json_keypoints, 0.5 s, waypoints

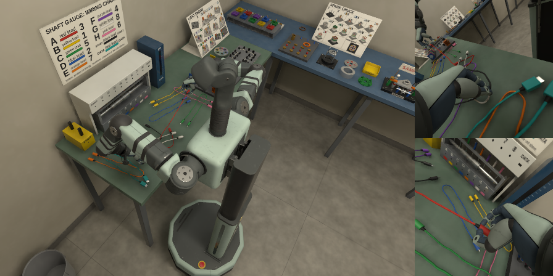R 454 -409 975, -4 26 -97, 99 12 -1, 4, tips 15 26 91, 16 46 92, 6 38 53, -8 36 47. L 402 86 895, -25 7 -97, 25 97 0, 0, tips 11 -37 105, 14 -43 105, 5 -38 53, -8 -36 47. Base. Camera -198 620 2106, 26 -56 -79, -85 -51 8
{"right": {"points": [458.6, -439.9, 1090.4, 442.2, -410.3, 974.7, 465.7, -407.4, 974.5], "thumb": [14.7, 25.8, 90.7], "index": [16.2, 46.2, 92.4], "middle": [5.5, 37.8, 52.7], "ring": [-8.3, 36.2, 46.9]}, "left": {"points": [432.7, 77.8, 1010.5, 405.0, 95.6, 894.7, 400.0, 76.3, 894.6], "thumb": [11.1, -36.5, 105.2], "index": [14.0, -42.6, 105.4], "middle": [5.4, -37.6, 53.1], "ring": [-8.4, -36.3, 46.7]}, "base": [0.0, 0.0, 0.000]}

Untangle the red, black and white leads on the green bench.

{"right": {"points": [449.4, -507.4, 1113.2, 435.6, -485.9, 995.5, 455.5, -484.0, 995.2], "thumb": [14.9, 37.7, 85.5], "index": [18.0, 34.1, 84.6], "middle": [5.5, 37.8, 52.6], "ring": [-8.3, 35.4, 47.6]}, "left": {"points": [432.3, 77.8, 1010.6, 404.7, 95.7, 894.8, 399.7, 76.3, 894.7], "thumb": [15.1, -62.3, 94.0], "index": [18.8, -19.9, 93.9], "middle": [5.4, -37.4, 53.0], "ring": [-8.4, -35.5, 47.4]}, "base": [-0.1, -0.1, 0.000]}
